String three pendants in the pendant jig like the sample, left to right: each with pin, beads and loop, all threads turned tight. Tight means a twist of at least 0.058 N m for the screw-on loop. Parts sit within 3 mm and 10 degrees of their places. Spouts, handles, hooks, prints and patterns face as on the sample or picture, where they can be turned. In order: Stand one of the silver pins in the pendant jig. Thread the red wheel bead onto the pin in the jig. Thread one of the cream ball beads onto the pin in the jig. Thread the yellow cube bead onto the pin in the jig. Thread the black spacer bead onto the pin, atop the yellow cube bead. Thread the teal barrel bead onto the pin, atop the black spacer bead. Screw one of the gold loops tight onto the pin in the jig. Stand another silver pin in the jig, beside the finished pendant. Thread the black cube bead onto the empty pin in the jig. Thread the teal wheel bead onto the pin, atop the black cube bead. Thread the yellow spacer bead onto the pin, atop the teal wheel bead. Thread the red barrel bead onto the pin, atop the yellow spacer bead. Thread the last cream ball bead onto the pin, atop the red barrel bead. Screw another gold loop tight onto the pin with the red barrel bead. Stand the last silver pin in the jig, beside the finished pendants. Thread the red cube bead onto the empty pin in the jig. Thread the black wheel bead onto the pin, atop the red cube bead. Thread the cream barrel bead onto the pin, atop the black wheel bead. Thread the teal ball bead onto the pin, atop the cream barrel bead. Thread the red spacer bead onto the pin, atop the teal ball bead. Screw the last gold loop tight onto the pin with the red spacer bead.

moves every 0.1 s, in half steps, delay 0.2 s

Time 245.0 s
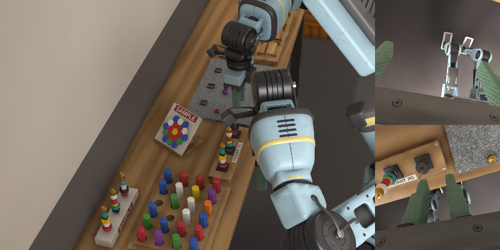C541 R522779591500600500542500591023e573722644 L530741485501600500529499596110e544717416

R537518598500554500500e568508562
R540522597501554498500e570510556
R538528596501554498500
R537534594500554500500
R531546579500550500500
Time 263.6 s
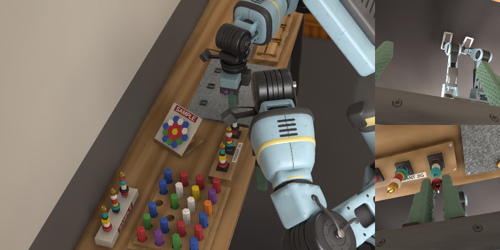C541 R517778583500600500529500596014e570722639 L530741485501600500529500596110e544717416

R500500500
hold
R500502500
R500510500
R500518500
R502520501
R502520501
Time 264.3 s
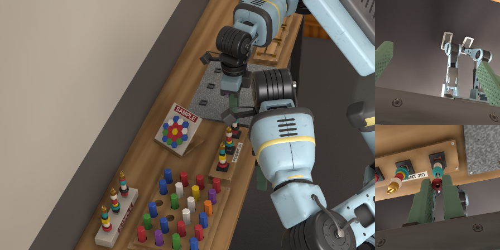C541 R517779583500600500529500596014e569723638 L530741485501600500529500596110e544717416

R500518500
R498514499
R500514500
R500514500
R500510500
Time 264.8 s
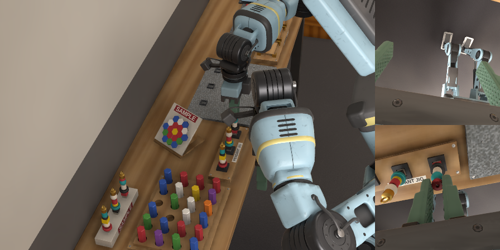C541 R518784583500600500529500596014e569725639 L530741485501600500529500596110e544717416

hold
hold
R500502500500500500510
R500500500500500500508
R500500500
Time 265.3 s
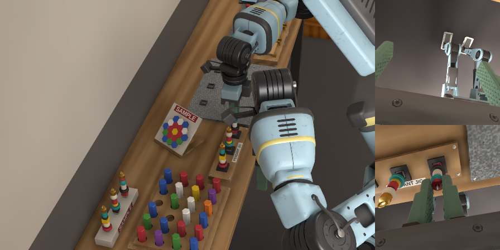C541 R518786583500600500529500596014e569727639 L530741485501600500529500596110e544717416

hold
R500492500
R500478500
R504468508500498500500
R512466521500492500500e516474516
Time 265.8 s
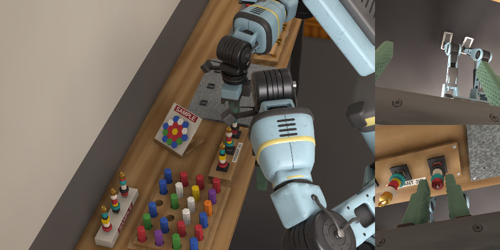C541 R518785583500600500529500596022e569726639 L530741485501600500529500596110e544717416

R526476542500486500500e530482537
R542498564500480500500e546498559
R552520580500476500500
R554534585500476500500
R547548576500476500500
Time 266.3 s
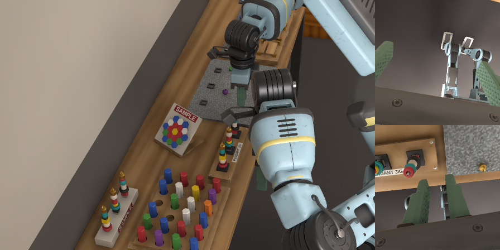C541 R525780594500600500517500599022e576723647 L530741485501600500529500596110e544717416

R539564561500476500500
R527562540500480500500
R513546519501488498500
R502528507
R499510502502500501500
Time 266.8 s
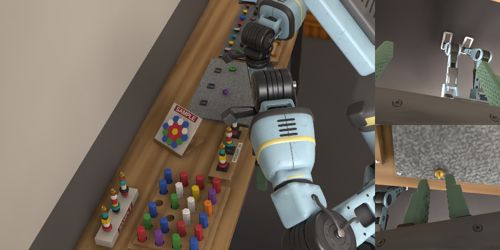C541 R536795610500600500496500600022e590731662 L530741485501600500529500596110e544717416

R500502500
R500500500500500500500
hold
hold
R501506498500498500500
R503514499
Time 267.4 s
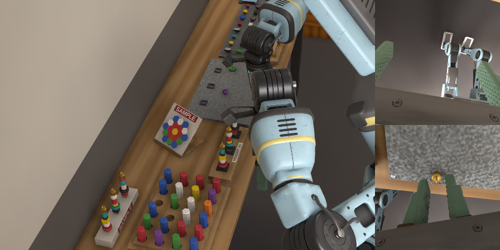C541 R536797610500600500495500600022e591733662 L530741485501600500529500596110e544717416

R503524499500498500500
R500528500
R500524500e498504499
R500514500
hold
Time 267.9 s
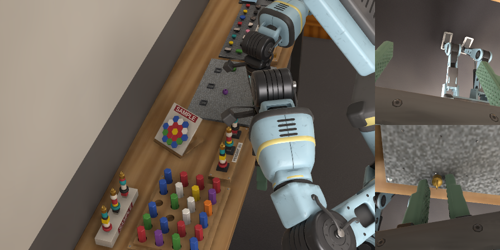C541 R536802610500600500493500600022e590735662 L530741485501600500529500596110e544717416

hold
R500500500500500500478
hold
hold
hold
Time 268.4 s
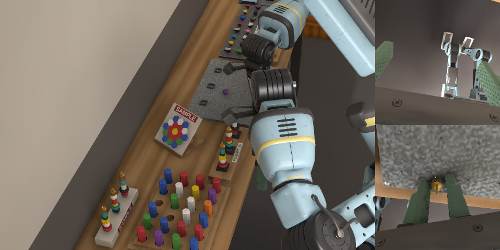C541 R536803610500600500493500600015e590735662 L530741485501600500529500596110e544717416

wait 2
R500488500
R499474497500502500500
R494456492500516500500
R490444484500534500500
R485444476500554500500
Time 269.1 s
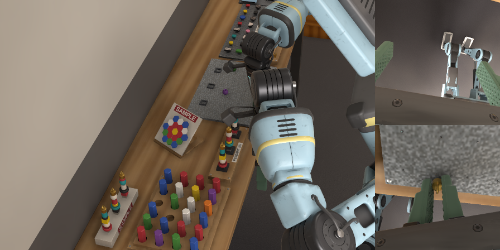C541 R536801610500600500494500600013e590734662 L530741485501600500529500596110e544717416

R479448468500572500500e474466477
R474454462500582500500
R472458457500586500500
R471464455500586500500
R469466452500584500500
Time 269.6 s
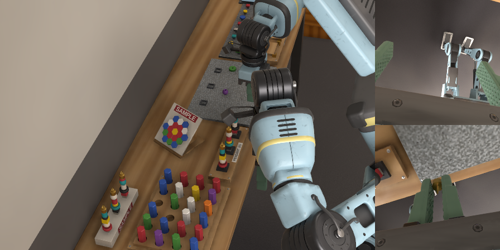C541 R531786603500600500548500588013e585726657 L530741485501600500529500596110e544717416

R469468452500584500500e466472455
R467470452500584500500e469472454
R467480452500576500500e471480455
R472492455500564500500e472490457
R480506470499540502500e480496470
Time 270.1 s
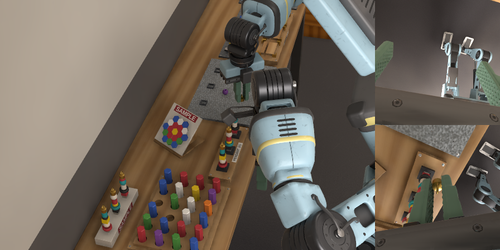C541 R522777590500600501597500526013e575719645 L530741485501600500529500596110e544717416

R490516486499518502500
R497512497
R500504500500502500500
hold
hold
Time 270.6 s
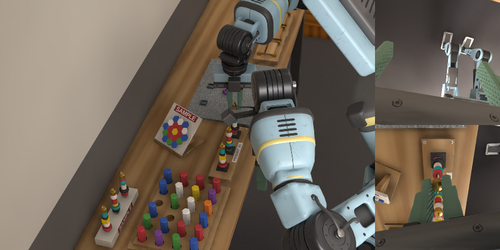C541 R518778583500600500600500493013e570718638 L530741485501600500529500596110e544717416

R501510498
R501518498
R502520501
R502518501
R500514500
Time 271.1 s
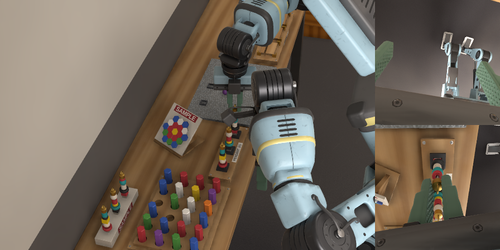C541 R518780583500600500600500492013e570719638 L530741485501600500529500596110e544717416

R500510500
hold
hold
R500500500
hold
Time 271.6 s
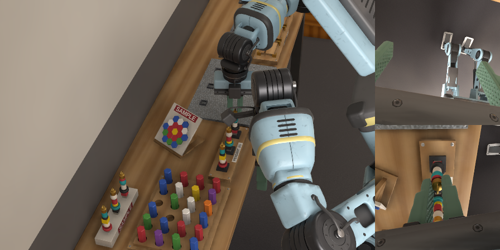C541 R518783583500600500600500492013e570721638 L530741485501600500529500596110e544717416

R500500500500508500500
R500500500500542500500
R500500500500580500500
R500500500500598500500
R500500500500600500500e500484494
R500500500500600500500
